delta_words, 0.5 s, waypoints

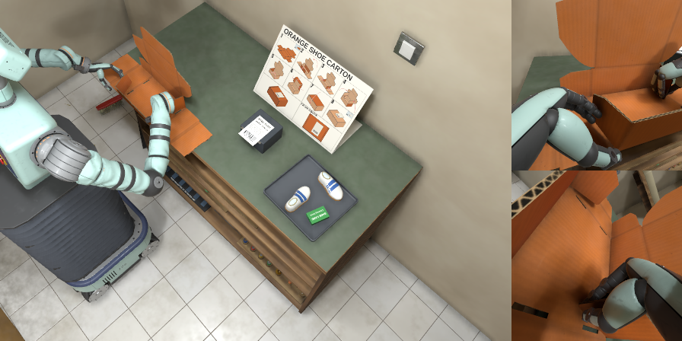R -283 1489 1061, 22 97 10, -35 -2 94, 0, tips 9 24 103, 17 33 102, 4 34 103. L -496 1448 1146, 53 68 -52, -70 0 -71, 47, tips 13 -9 104, 17 -68 105, 4 -69 105. Base. Camera 1503, 3 88 47, 100 -4 0

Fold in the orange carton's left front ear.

R right 2 down 13 near 1 tipleft 1 open 1t507526490i498487492m501494497 L right 24 down 1 near 64 tipaway 3 cw 8 tipleft 3 open 1t500500500i501497500m500500500 B500500500
